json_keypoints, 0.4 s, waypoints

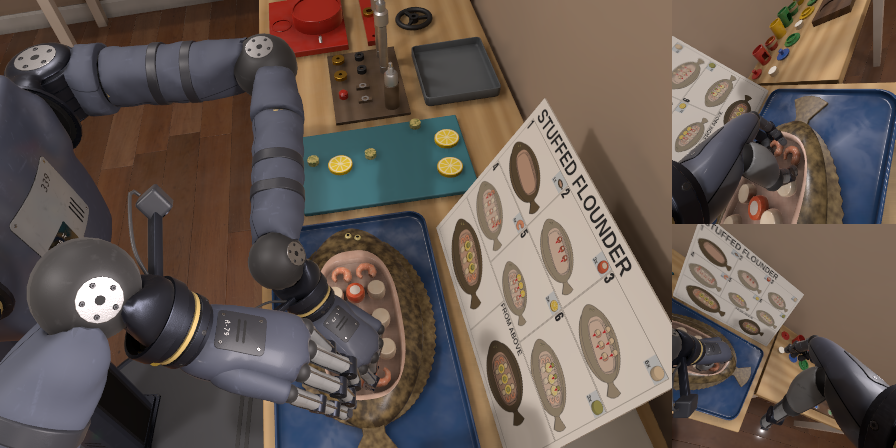R 458 -259 310, 0 0 -100, 100 0 0, 96, tips 15 -12 123, 21 106 124, 4 106 125, -13 107 122, -28 104 102. L 501 -144 44, 0 0 -100, -83 56 0, 21, tips 15 -22 124, 15 -72 126, 6 -44 66, -10 -42 59, -22 -41 53. Base. Camera 565 -485 824, -9 62 -78, 99 0 -11
{"right": {"points": [458.4, -259.5, 429.7, 400.3, -259.4, 309.7, 516.3, -259.5, 309.6], "thumb": [14.9, -12.0, 123.1], "index": [21.1, 105.6, 124.2], "middle": [3.9, 106.3, 125.3], "ring": [-12.5, 106.7, 121.6], "little": [-28.1, 104.4, 102.2]}, "left": {"points": [501.2, -143.9, 164.2, 483.9, -132.3, 44.3, 518.0, -155.6, 44.2], "thumb": [14.6, -21.7, 124.1], "index": [15.1, -72.1, 125.6], "middle": [6.2, -44.0, 66.2], "ring": [-9.8, -41.9, 58.9], "little": [-21.7, -41.0, 53.3]}, "base": [0.0, 0.0, 0.000]}

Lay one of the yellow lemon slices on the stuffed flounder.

{"right": {"points": [458.1, -259.3, 430.1, 400.0, -259.2, 310.2, 516.0, -259.3, 310.1]}, "left": {"points": [499.3, -93.7, 201.5, 482.1, -81.4, 81.6, 516.6, -105.7, 81.5], "thumb": [14.8, -21.1, 124.1], "index": [15.1, -72.7, 125.6], "middle": [6.2, -43.9, 72.5], "ring": [-9.8, -41.9, 62.2], "little": [-21.6, -39.3, 58.6]}}
